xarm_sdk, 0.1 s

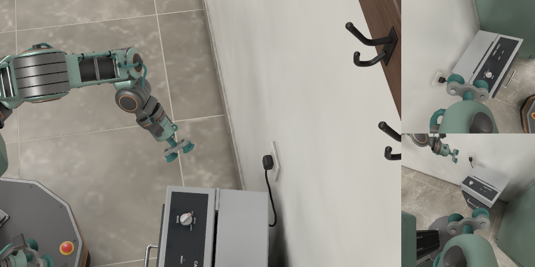R 436 -26 1055, 12 67 -73, 99 -14 4, 40. L 478 380 916, 70 -1 -71, -51 -71 -49, 40. Camera 948 -202 2333, -28 40 -87, 81 59 1
right.set_servo_cartesian([436.5, -25.7, 1055.5, 177.0, -42.9, 84.1])
right.set_gripper_position(850)
left.set_servo_cartesian([478.2, 379.9, 916.3, -145.6, -30.1, -54.7])
left.set_gripper_position(850)

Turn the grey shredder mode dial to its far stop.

right.set_servo_cartesian([436.4, -25.6, 1055.5, 177.0, -42.9, 84.1])
left.set_servo_cartesian([483.4, 368.2, 893.2, -145.3, -23.0, -60.9])
